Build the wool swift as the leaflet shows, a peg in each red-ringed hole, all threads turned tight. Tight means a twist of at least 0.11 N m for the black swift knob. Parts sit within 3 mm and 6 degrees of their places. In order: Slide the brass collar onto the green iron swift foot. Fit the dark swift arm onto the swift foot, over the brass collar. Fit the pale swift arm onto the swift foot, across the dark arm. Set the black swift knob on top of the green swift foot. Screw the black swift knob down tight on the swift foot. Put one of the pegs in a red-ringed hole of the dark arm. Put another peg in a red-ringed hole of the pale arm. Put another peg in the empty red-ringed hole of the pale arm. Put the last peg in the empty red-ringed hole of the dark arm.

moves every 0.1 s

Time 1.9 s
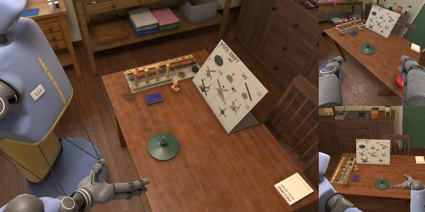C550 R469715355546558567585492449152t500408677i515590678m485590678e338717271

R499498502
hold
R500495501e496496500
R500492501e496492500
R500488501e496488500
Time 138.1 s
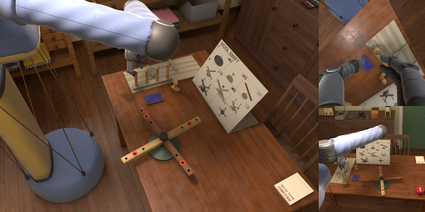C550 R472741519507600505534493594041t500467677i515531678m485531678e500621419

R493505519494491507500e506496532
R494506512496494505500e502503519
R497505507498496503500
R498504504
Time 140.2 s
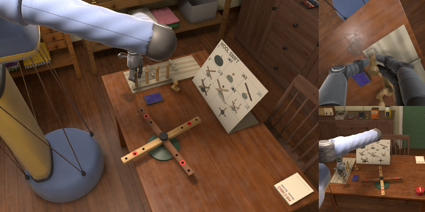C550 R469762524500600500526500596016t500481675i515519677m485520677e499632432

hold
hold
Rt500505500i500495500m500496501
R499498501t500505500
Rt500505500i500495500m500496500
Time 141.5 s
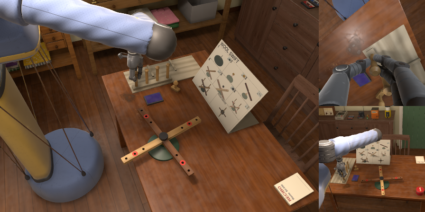C550 R470762524500600500526500596003t500487676i515512678m485513678e499632432

R499498500m500494498
hold
hold
R498498501
hold
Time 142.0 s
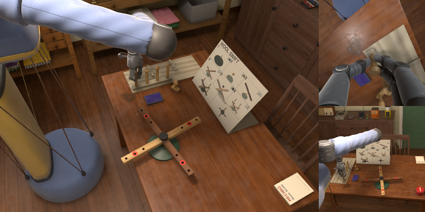C550 R469762524500600500526500596003t500487676i515512677m485512678e499632432

R499498501
R499498500
R499498500
hold
hold
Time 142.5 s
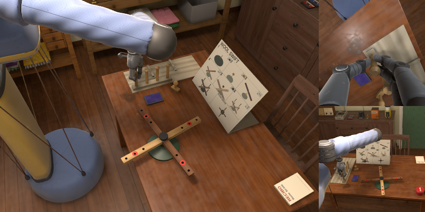C550 R469761524500600500526500596003t500487676i515512677m485512678e499631432

R499491501
R499483500
R500474497501500499500
R502469492502500498500
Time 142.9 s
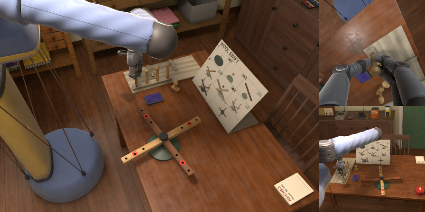C550 R470755523501600501526499596003t500487676i515512677m485512678e500628430

R508466478504500494500e500477464
R514468463506500489500e496475443
R517474453507500486500e489481429
R519480449507500485500e481488424
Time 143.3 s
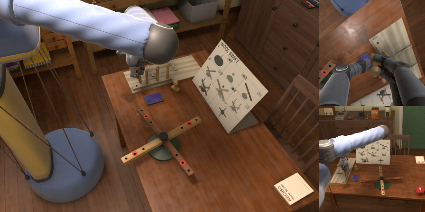C550 R476743510515599509525487596003t500487676i515512677m485512678e498619409

R520486448505500484500e476494426
R520489448503500484500e472496428
R520491449501501486500e469497432
R521493448500501487500e464496433
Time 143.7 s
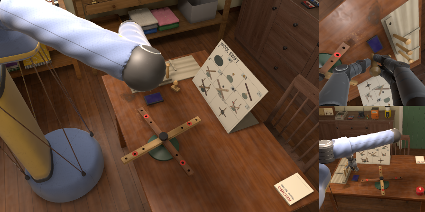C550 R485738488535593514522477595003t500487676i515512677m485512678e488616380

R521495448498501489500e463496437
R521495447497501490500e462492441
R521496448496501493500
R522497448495501495500
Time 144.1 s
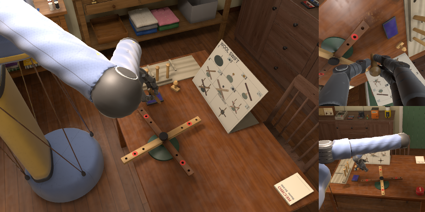C550 R495736465547587510520478595003t500487676i515512677m485512678e473613357

R522497449495501498500
R523497448495501501500e467485464
R523498448495502504500e471484469
R523499449495501507500e473487474
